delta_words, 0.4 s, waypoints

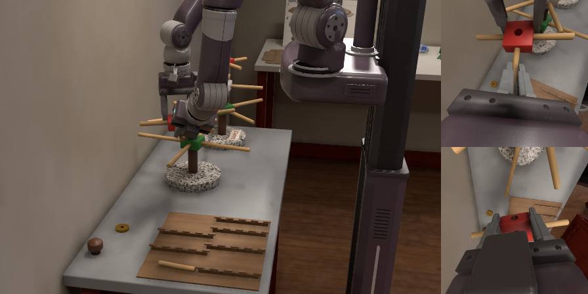R -107 504 1429, 0 100 1, 99 -1 15, 57. L -90 503 1327, -33 64 69, 94 31 16, 11. Base. Camera 763, 0 38 93, 100 -1 0

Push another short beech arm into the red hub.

R up 1 near 3 tipnear 1 close 10 L left 2 away 11 tipaway 0 close 11 B500500500
